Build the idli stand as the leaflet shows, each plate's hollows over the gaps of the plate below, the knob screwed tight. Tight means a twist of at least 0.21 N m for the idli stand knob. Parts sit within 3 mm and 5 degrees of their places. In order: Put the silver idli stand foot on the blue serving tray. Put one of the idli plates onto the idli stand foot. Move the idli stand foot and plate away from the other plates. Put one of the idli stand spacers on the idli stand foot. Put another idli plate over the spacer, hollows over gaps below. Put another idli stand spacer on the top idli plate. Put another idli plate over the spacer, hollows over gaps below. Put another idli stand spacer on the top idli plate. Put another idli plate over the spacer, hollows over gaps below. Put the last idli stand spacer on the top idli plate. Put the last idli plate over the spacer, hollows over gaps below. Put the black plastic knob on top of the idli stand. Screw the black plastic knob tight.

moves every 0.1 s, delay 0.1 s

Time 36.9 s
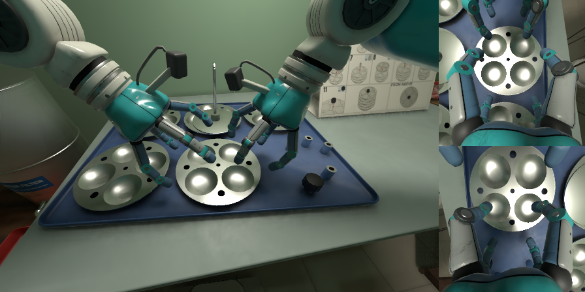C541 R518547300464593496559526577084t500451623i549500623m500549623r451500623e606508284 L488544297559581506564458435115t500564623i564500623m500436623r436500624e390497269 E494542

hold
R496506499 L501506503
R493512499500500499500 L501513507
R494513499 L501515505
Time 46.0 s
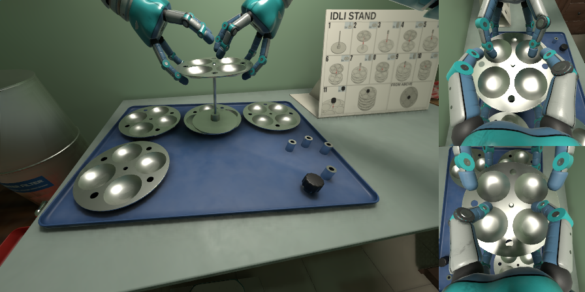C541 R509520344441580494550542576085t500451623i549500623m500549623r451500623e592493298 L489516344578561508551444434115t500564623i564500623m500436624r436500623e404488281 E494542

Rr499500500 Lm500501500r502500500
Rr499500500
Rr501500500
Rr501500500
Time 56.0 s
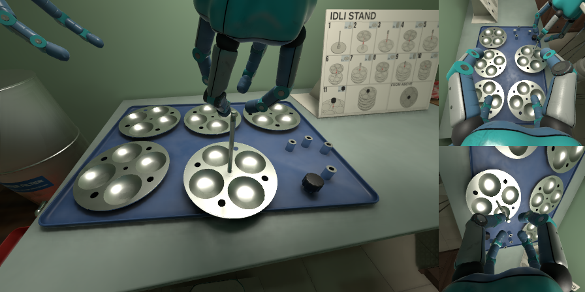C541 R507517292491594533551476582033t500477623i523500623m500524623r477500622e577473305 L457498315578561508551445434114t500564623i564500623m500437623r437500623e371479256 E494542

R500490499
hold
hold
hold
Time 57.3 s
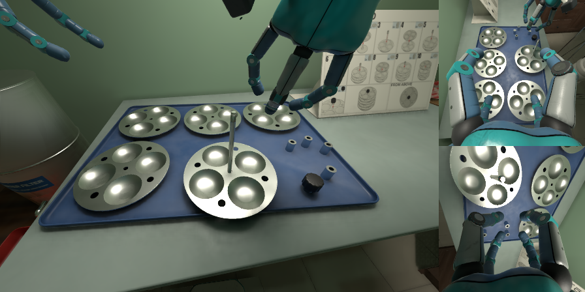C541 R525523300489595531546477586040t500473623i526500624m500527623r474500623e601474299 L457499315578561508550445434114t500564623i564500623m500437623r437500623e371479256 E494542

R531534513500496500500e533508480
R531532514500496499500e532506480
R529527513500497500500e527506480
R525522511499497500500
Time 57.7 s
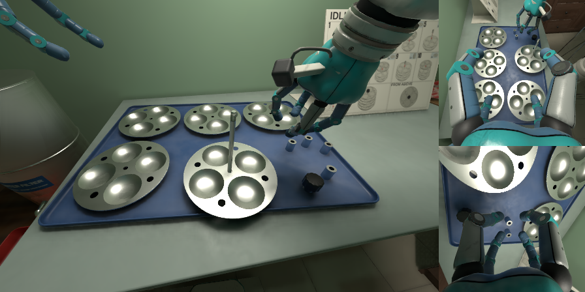C541 R538538306488595530540478589040t500473623i526500624m500527623r473500623e617478291 L457498315578562508551445434114t500564623i564500623m500437623r437500623e371479256 E494542

R518515508
R512509505500499500500
R506504502500499500500
hold
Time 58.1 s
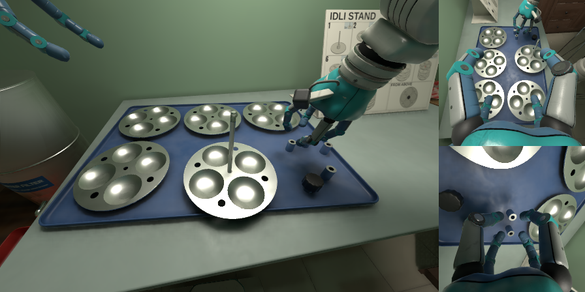C541 R546546310487595528538478590040t500473623i526500624m500527623r473500623e624480285 L457499315578562508551445434114t500564623i564500623m500437623r437500623e371479256 E494542

hold
hold
hold
R498509502t500505500i494500500m500494500r505500500
R496518505
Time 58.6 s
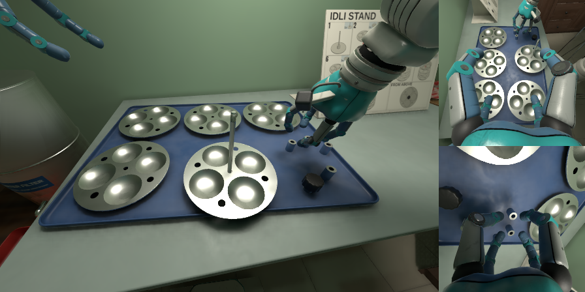C541 R547546311487595528537478590040t500473623i526500624m500526623r474500623e624480285 L457499315578562508551445434114t500564623i564500623m500437623r437500623e371479256 E494542

R496520506t500505500i494500500m500494500r505500500
R498516505t500505501i494500500m500494500r506500500
R499511502t500504501i494500500m500494500r505500500
R499505500t500505500i494500500m500494500r506500500
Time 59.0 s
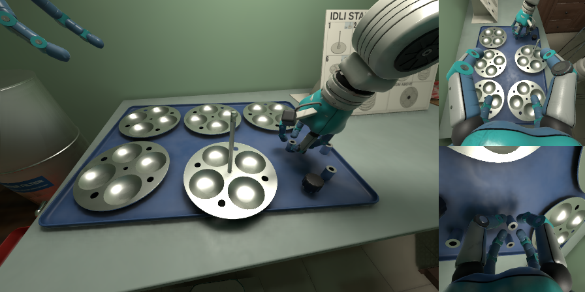C541 R545555313487595528537479590025t500480624i519500624m500519624r480500623e622485285 L457499315578562508551445434114t500564623i564500623m500437623r437500623e371479256 E494542

R500501500t500506499i493500499m500494499r506500499
Rt500506499i493500499m500494499r506500499
Rt500505500i494500500m500494500r505500500
Rt500502499i496500498m500496498r504500498
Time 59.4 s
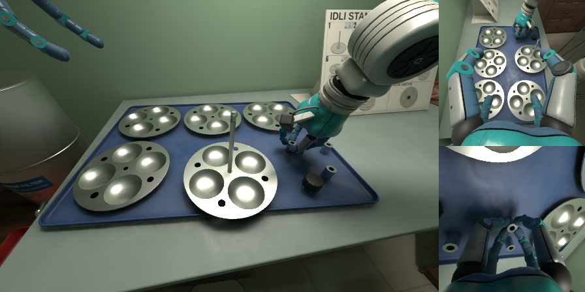C541 R545556313487595528537479590015t500486623i513500624m500514624r485500623e621486285 L457499315578562508551445434114t500564623i564500623m500437623r437500623e371479256 E494542

R500499500t500506496i489500494m500490494r510500495
Rt500510494i484500490m500484490r515500491
R500497499t500511494i483500490m500484491r516500491
R500490499
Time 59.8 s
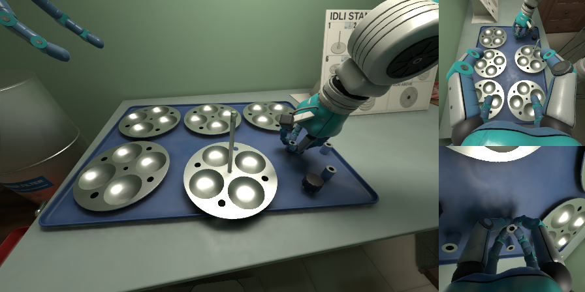C541 R545556313487595528537479590012t500487623i512500623m500512623r486500623e621486285 L457499315578562508551445434114t500564623i564500623m500437623r437500623e371479256 E494542

R499481499i485500491
R496471497501499500500e498481506
R490463494500498500500e497479508
R480459489500495500500e488483512
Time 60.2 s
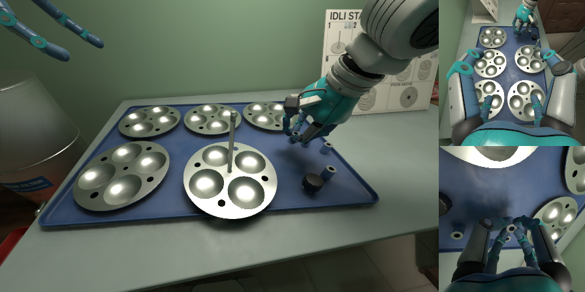C541 R544547313487595529536478590012t500487623i512500623m500512623r487500623e621481286 L457499315578562508551445434114t500564623i564500623m500437623r437500623e371479256 E494542

R471459485500493500500e480484517
R470458484500492500500
R472455484500491500500
R473454484500491500500
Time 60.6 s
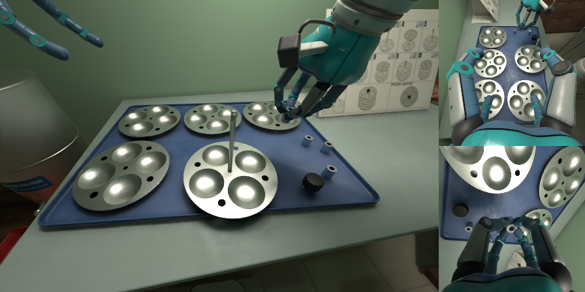C541 R533529307484595527527478594012t500487623i512500623m500512623r487500623e615473293 L457498315578562508551445434114t500564623i564500623m500437623r437500623e371479256 E494542

R472457484500492500500
R469469483499492500500
R468483483499492499500
R474494486500494500500
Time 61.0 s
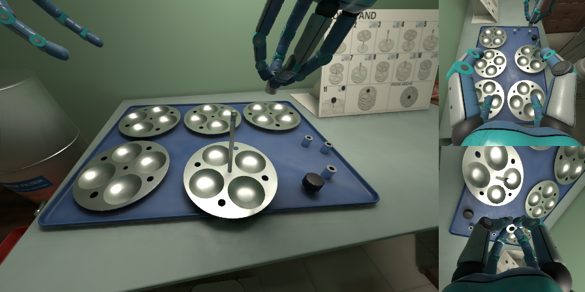C541 R520514300481595524514478597012t500487623i512500623m500512623r487500623e603465299 L457498315578562508551445434114t500564623i564500623m500437623r437500623e371479256 E494542

R483500490500497500500
R492501495500498500500
hold
hold
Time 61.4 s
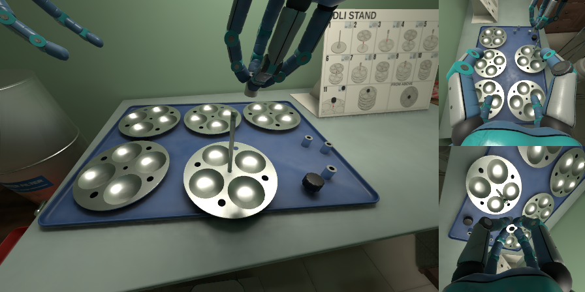C541 R513514297480595523509478597012t500487623i512500623m500512623r487500623e594465302 L457498315578562508551445434114t500564623i564500623m500437623r437500623e371479256 E494542

hold
hold
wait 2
R492501493498500498500
R485503487496500496500
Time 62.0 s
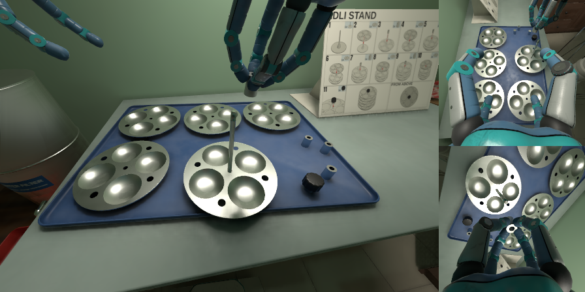C541 R513514297480595523509478597012t500487623i512500623m500512623r487500623e594465302 L457498315578562508551445434114t500564623i564500623m500437623r437500623e371479256 E494542

R484503487496500496500
R488503490497501497500
R495502494498501498500
R499502498
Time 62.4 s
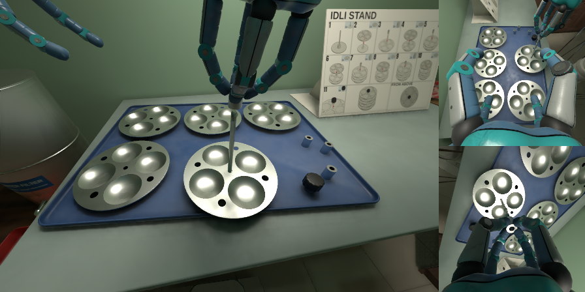C541 R507516292485597518509483598012t500487623i512500623m500512623r487500623e585466304 L457498315578562508551445434114t500564623i564500623m500437623r437500623e371479256 E494542

R500502499
R500502499
R500502499m499486492
hold
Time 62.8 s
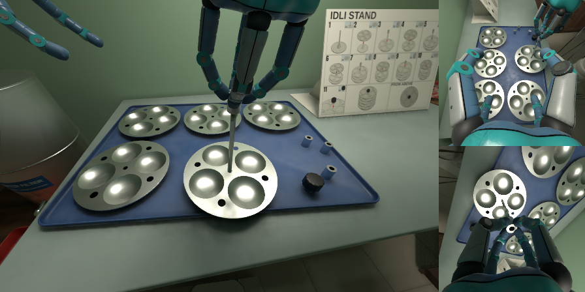C541 R507517292486597517509484598012t500487623i512500623m500512623r487500623e584467304 L457498315578562508551445434114t500564623i564500623m500437623r437500623e371479256 E494542

R500501500
R500501499
hold
R500499499
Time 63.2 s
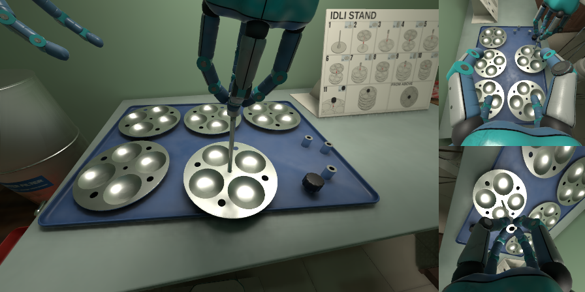C541 R507518292486597517509484598012t500487623i512500623m500512622r487500623e584467304 L457498315578562508551445434114t500564623i564500623m500437623r437500623e371479256 E494542

hold
Ri485499492m499486493r516499491
hold
hold
R500504499t500509495i487499493m499488494r514499492
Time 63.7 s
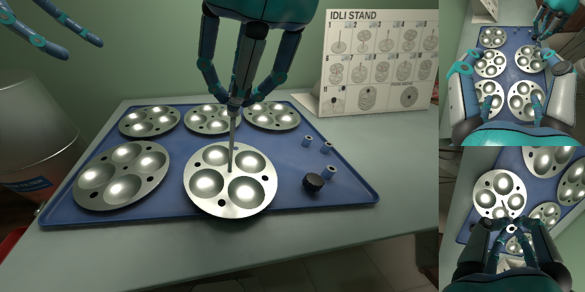C541 R507518292486597517509484598012t500487623i512500623m500512623r487500623e584467304 L457498315578562508551445434114t500564623i564500623m500437623r437500623e371479256 E494542

R500509499t500507496i489499494m499490495r512499493
R501512499i490499495m499491496r511499494
R500514499t500506497i491499495m499492496r510499495
R500515499i491499495m499492496r510499495
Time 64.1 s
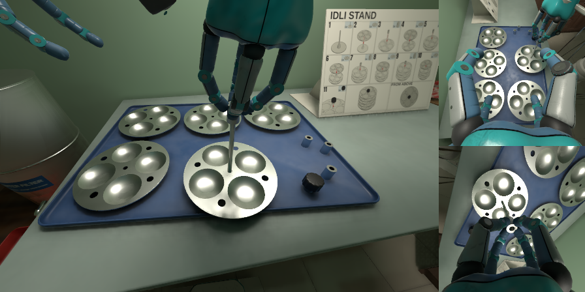C541 R507522292486597517509484598012t500487623i512500623m500512623r486500622e584470304 L457498315578562508551445434114t500564623i564500623m500437623r437500623e371479256 E494542

R501515499501499500500t500505497i492499495m499492496r509499495e501507499
R501514499505499504500i492499496m499493496r509499495
R501514498509500508500i492499497m499493497r509499496
R502514498512500510500t500505498i492499497m499493497r509499496
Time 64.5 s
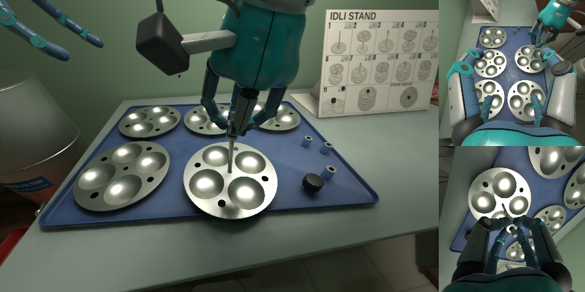C541 R507529292483597520509481598013t500487622i512500623m500513623r486500622e585474304 L457499315578561508550445434114t500564623i564500623m500437623r437500623e371479256 E494542

R502514498513500511500i492499496m499493497r508499496
R502515498513500511500i492499496m499493497r508499496
R501516498512500510500i492499496m499492496r508499496
R501517498508500506500i491499496m499492496
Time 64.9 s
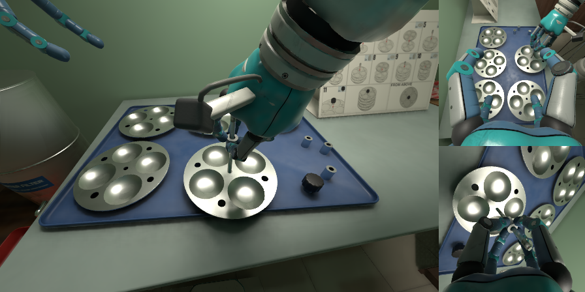C541 R507535291469588537513466593013t500487622i513500623m500513623r487500622e590483301 L457499315578561508550445434114t500564623i564500623m500437623r437500623e371479256 E494542

R501518499e503515495
R500520499e501511497
R500519500
R500516500
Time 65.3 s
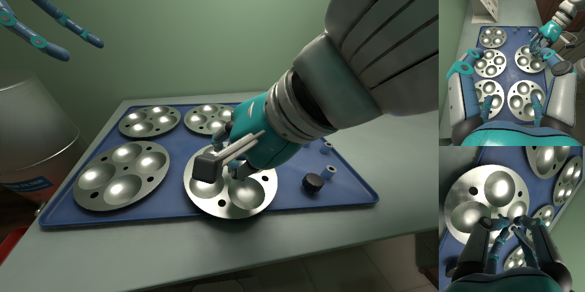C541 R507544291464583543515460590013t500487622i513500624m500514623r487500622e592490299 L457499315578562508551445434114t500564623i564500623m500437623r437500623e371479256 E494542

R501512500
R501506499t500504498i490499494r507499497
hold
hold
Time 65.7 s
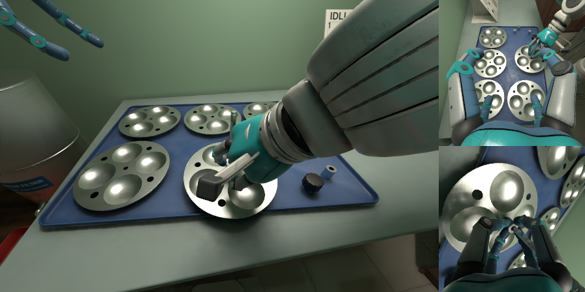C541 R507549291464583543515460590013t500487622i513500624m500514623r487500622e592493298 L457498315578562508551445434114t500564623i564500623m500437623r437500623e371479256 E494542

Rt500502499i495500498m500495498r503500499
Rt500500501i500500501m500499500r501500500
Rt500498500i501500500m500501500r499500500
Rt500497500i502500500m500503500r497500500
Rt500496500i503500499m500504499r496500500
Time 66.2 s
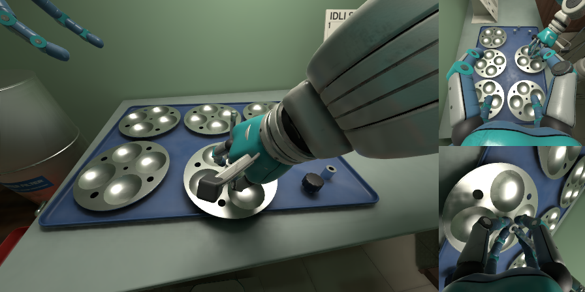C541 R508549291464583543515460590017t500485623i515500624m500516624r486500622e592494297 L457498315578562508551445434114t500564623i564500623m500437623r437500623e371479256 E494542

Rt500494500i508500499m500507499r493500500
Ri506500500m500505500r495500501
Rt500497500i504500500m500503500
Rr498500501
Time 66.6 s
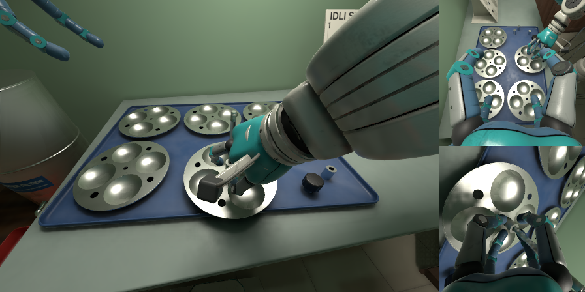C541 R508549291464583543515460590029t500479622i521500624m500521623r480500623e592494297 L457498315578562508551445434114t500564623i564500623m500437623r437500623e371479256 E494542

hold
R500494499
R500487499
R500479499499500499500
R500471498497500498500e496476509
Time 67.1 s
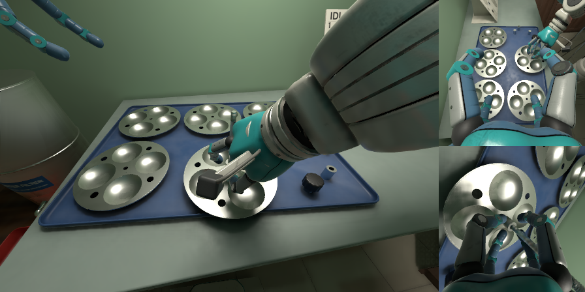C541 R508547291464583543515460590029t500479623i522500624m500521623r479500623e592492298 L457498315578562508551445434114t500564623i564500623m500437623r437500623e371479256 E494542

R500467499494500495500e492469511
R500466500489500491500
R500463499488500490500
R500458497491500492500
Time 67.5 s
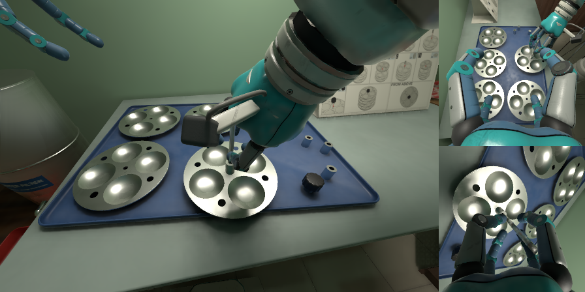C541 R508534291471589534512468594029t500479623i522500624m500521623r479500623e590480302 L457498315578562508551445434114t500564623i564500623m500437623r437500623e371479256 E494542

R500457497494500495500
R501460497496501497500
R501471498497500498500
R500487498
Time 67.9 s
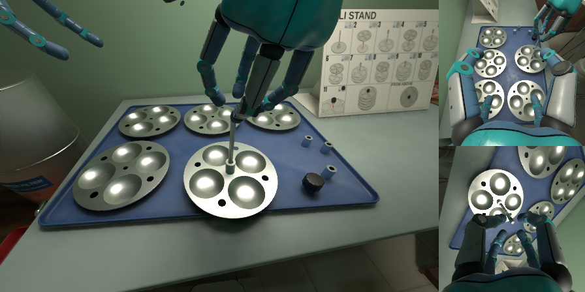C541 R508517290479594525510476597029t500479623i522500624m500521623r479500623e587467304 L457498315578561508551445434114t500564623i564500623m500437623r437500623e371479256 E494542

R500497499
R500499499
hold
R503498502499502501500t500491501i509500500m500509500r491500500 L499500494499497501500t500491500i492500500m500509500r507500500
R509497507497504503500t500483501i517500500m500517500r483500500 L498502486497491504500t500488500i488500500m500512500r511500500
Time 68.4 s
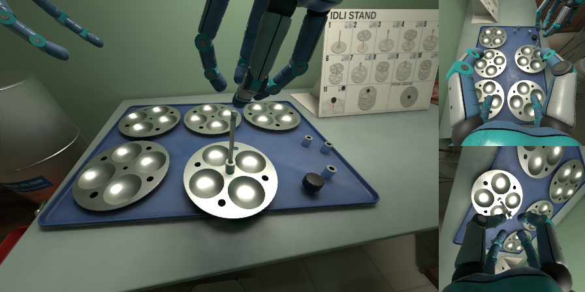C541 R509514290480595524509478597029t500479623i522500624m500521623r479500623e587465304 L457498315578562508551445434114t500564623i564500623m500437623r437500623e371479256 E494542

R517495512494505505500t500476500i524500500m500524500r476500500 L497507482495487506500t500489500i488500500m500512500r511500500
R522494516492506507500t500481500i520500500m500521500r479500500 L498514483495485506500t500494500i495500500m500505500r504500500
R524493520491508508500i513500499e544501484 L499521487495484506500t500496500i496500500m500504500r504500500
R525493521491508508500 L500525490495483507500t500503501i492500500m500508500r507500500
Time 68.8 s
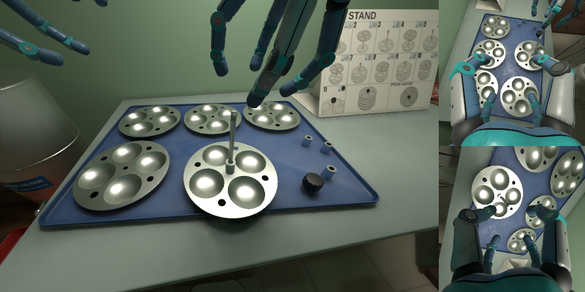C541 R515513295475595518518487597074t500456624i543500624m500543624r457500624e599467301 L456502310571568517565445447090t500551623i552500623m500449623r448500623e367475251 E494542

R525492520491508508500 L500526491495483507500t500488500i472500496m500528496r528500496
R526492520491508508500 L500526491495484507500t500498500i499500500m500499500r501500500
R525492520491509508500 L499526492495484507500t500500499i507500500
R525492520491509508500 L499527493495483507500
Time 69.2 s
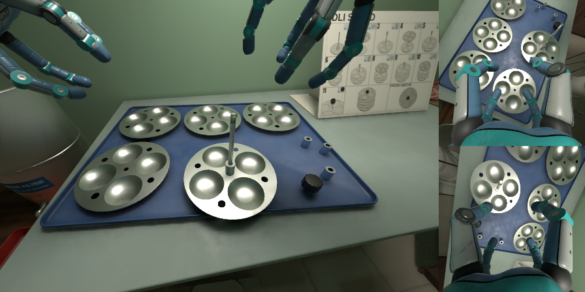C541 R525511304465593508530503595084t500452624i549500623m500549623r451500623e616468292 L456515306558576528581450469067t500545624i536500622m500464622r463500622e366475249 E494542

R525492520491508509500 L500527492495483507500m500494500
R525492520491508509500 L500526491495484507500i503500500
R525493520491508508500 L500526491495484507500
R525494520491508508500 L499526491495483507500
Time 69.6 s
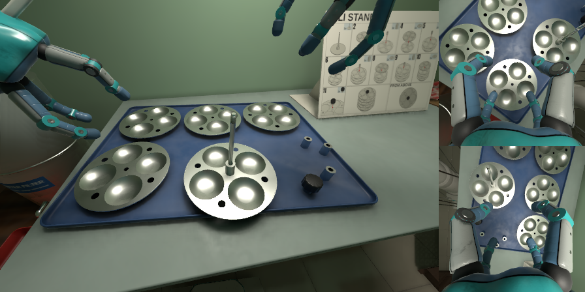C541 R536508313454589501541521589084t500451624i549500623m500549623r451500623e626468284 L455528303542584534590457494085t500549623i548500623m500451623r452500624e368481252 E494542

R524496519492508508500 L499526490495483507500e512518511
R523497518492508507500 L500525490495484507500
R518497514493506506500 L500522491496485506500
R513498510496504504500 L499518492496488505500
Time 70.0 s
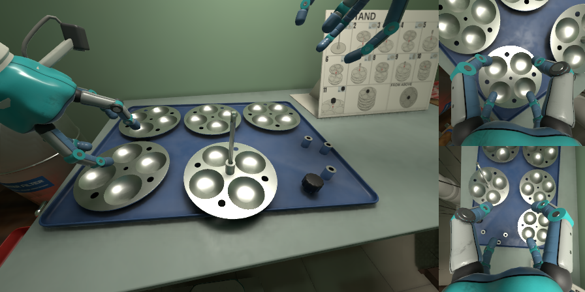C541 R546506322444583495548537580084t500451624i549500623m500549623r451500623e632469278 L454539299524590536592467520085t500549623i549500623m500451623r451500623e373488256 E494542

R507499505498502502500 L499511494497492503500
R503499502499501501500 L500504497
hold
hold
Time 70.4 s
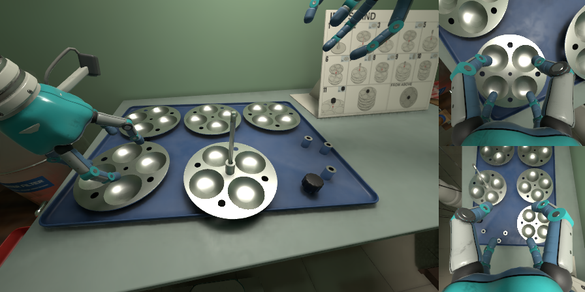C541 R550506325440580494549543576084t500451624i549500623m500549623r451500623e633470277 L454545297516593534590473533085t500549623i549500623m500451623r451500623e377493258 E494542

hold
hold
L499507499500500501500
L499516500
L499518500
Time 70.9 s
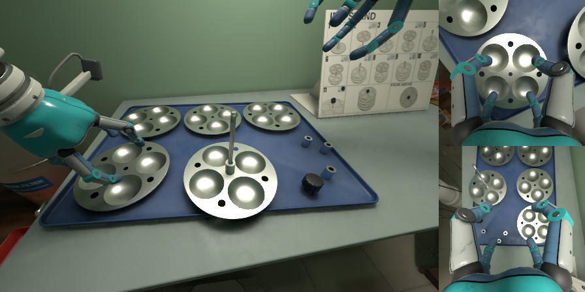C541 R550506325440580494549543576084t500451624i549500623m500549623r451500623e633470277 L454548297515593534591474533085t500549623i549500623m500451623r451500623e377494258 E494542

L499514500
L500510499
L500507499
L500506499
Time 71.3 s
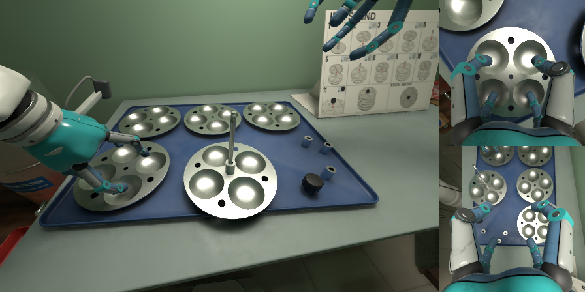C541 R550506325440580494549543576084t500451624i549500623m500549623r451500623e633470277 L453554297515593534591474533085t500549623i549500623m500451623r451500623e377498256 E494542

L501506500
L504503501
L507501502r499500500
L512501503
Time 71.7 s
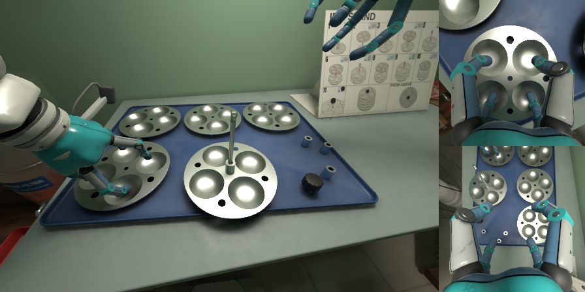C541 R550506325440580494549543576084t500451624i549500623m500549623r451500623e633470277 L454556297514593534591474533086t500549623i549500623m500450623r452500623e378499257 E494542

L515501504
L514501504501500500500r498500500
L511501503
L507501502m500501501r497500500
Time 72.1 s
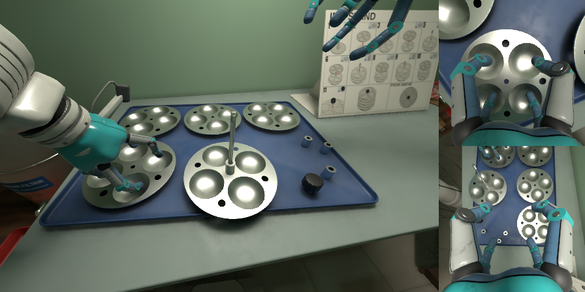C541 R550506325440580494549543576084t500451624i549500623m500549623r451500623e633470277 L460556299514593534591474532086t500549623i549500623m500450623r452500623e383501260 E494542

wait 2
Lr496500500
R499499499 L501500499t500504500i504500500m500497500r492500500
R490499498500498499500 L501497499t500512500i513500500m500487500r481500499
R479500496501496498500 L501492499t500514500i514500500m500482500r476500498
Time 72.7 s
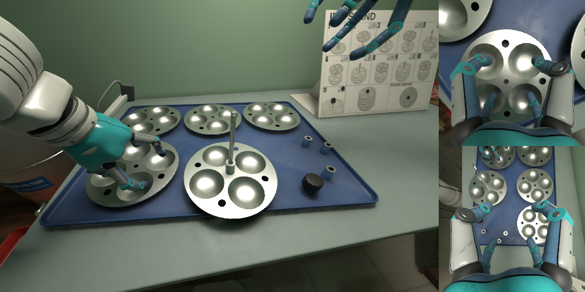C541 R550506325440580494549543576084t500451624i549500623m500549623r451500623e633470277 L461555299514593534591474533087t500550623i550500623m500450623r452500623e384502261 E494542

R469504493502494497500 L500488500m500486499r478500497
R461509491502492496500 L499485499t500504500m500496499r489500498
R457515491501490496500e471507525 L498486498501502500500m500501500r500500501
R457520491501490496500 L496488497502504499500r507500502
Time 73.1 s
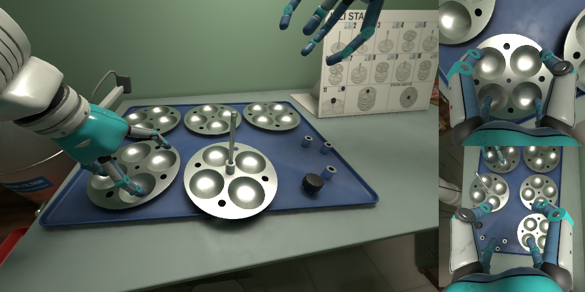C541 R537508322444583490544539581084t500451624i549500623m500549623r451500623e625472285 L461551299514593535591474533116t500564623i563500623m500434623r428500621e384500262 E494542

R458523491502490496500 L494491495502506498500m500501500r508500502
R458524491503491496500 L492494493503507497500
R458525490502491496500 L492495493504508497500
R458525491502490496500 L492495493504508497500
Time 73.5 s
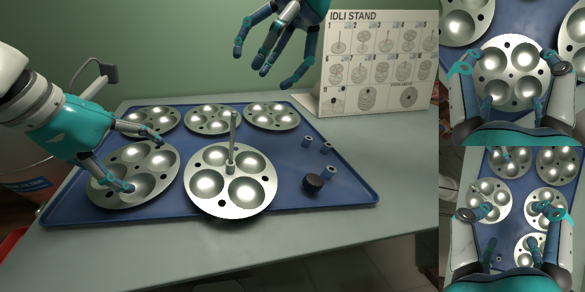C541 R519518318451586484534535588084t500451624i549500623m500549623r451500623e610477295 L458548298520591536592470524115t500564623i563500623m500436623r435500623e379497259 E494542

R459524491502490496500 L492495493504508497500r501500500
R458524491502490496500 L491495493504509497500
R458524491502491496500 L491495493504509497500
R458525491502491496500 L492495494504508497500
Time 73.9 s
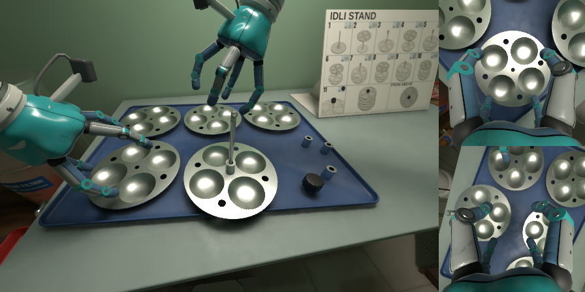C541 R500530314459589480522531593084t500451624i549500623m500549623r451500623e591482301 L455546295528588539593465510114t500564623i563500623m500436623r436500623e372493252 E494542

R458524491503490496500 L492495494503508498500
R459523491503490496500e450505499 L492496493503508497500
R463520491502492497500e454503497 L491498492504508497500
R468516493502493498500 L491498493504508497500
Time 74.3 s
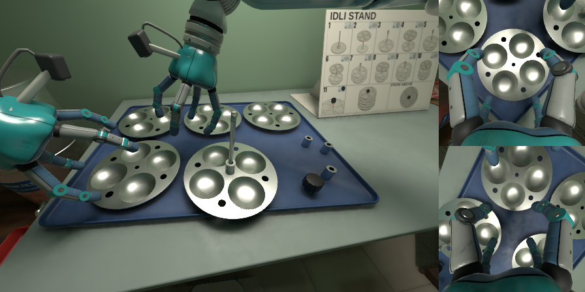C541 R482541310468592477510527596084t500451624i549500623m500549623r451500623e569486302 L452544292537584539592462497114t500564623i563500623m500436623r436500623e366488245 E494542

R477511495501495498500 L493498494503507498500
R485506496501497499500 L496499496502505499500
R492502498 L498499497501502499500
R498500499
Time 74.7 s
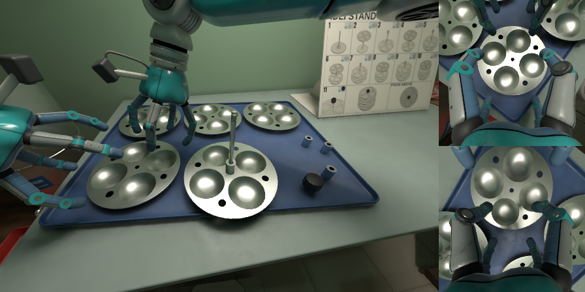C541 R472547308473593476503526597084t500451624i549500623m500549623r451500623e555487300 L449544290543581539590459486114t500564623i563500623m500436623r436500623e363484239 E494542

R500499499500500500500
hold
hold
R500508495500502500500 L501507501500502500500e502501504
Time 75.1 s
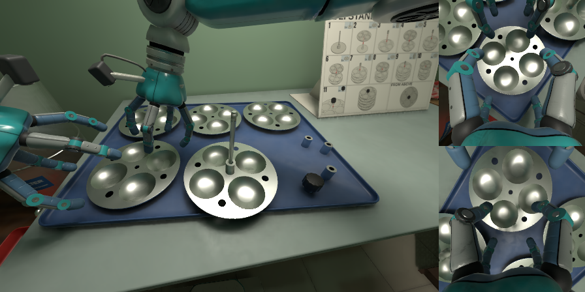C541 R471547308473593476502526597084t500451624i549500623m500549623r451500623e554487300 L448544290544581539590459485114t500564623i563500623m500436623r436500623e362483238 E494542

R500518492501503500500 L502515502500504500500
R500519494501502500500 L502516502500503500500
R500513497500501500500 L502513500
R499509498 L501510500
